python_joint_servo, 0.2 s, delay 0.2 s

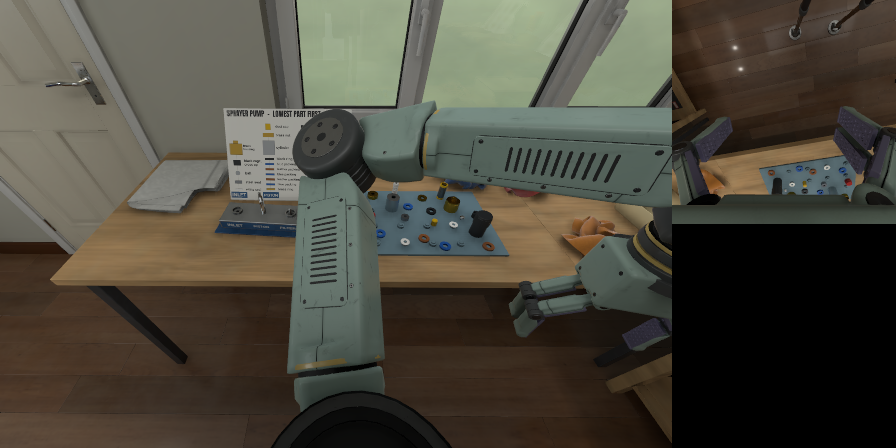R joints -20 109 61 124 58 102 69, 451 -248 981, 0 0 -100, 0 100 0, 120. Torso joints 587. Base. Camera 236 18 1320, 70 16 -69, 22 -98 0
arm.servo_j([-0.355, 1.897, 1.071, 2.159, 1.013, 1.772, 1.196])
arm.gripper.move(0.120)
torso.move(0.587)
base.move(0.000, 0.000, 0.000)

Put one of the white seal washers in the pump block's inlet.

arm.servo_j([-0.354, 1.893, 1.077, 2.155, 1.017, 1.772, 1.202])
base.move(0.009, -0.004, 0.003)
